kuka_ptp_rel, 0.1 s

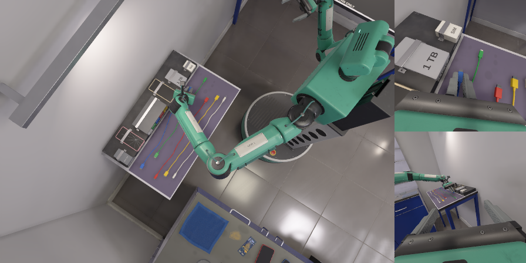R joints 6 14 26 133 -83 87 -34, 440 -225 1055, 40 92 -7, 92 -40 -2, 110. L joints 83 75 -100 93 -50 51 -71, 590 399 888, 24 -65 -72, -94 -35 0, 12. Torso joints 601. Base. Camera 243 712 2238, 11 -12 -99, -75 -66 -1

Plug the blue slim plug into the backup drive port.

L: PTP_REL {A1 0.46, A2 1.02, A3 -0.57, A4 2.25, A5 -2.79, A6 -3.24, A7 5.54}
L: GRIP(0.0)
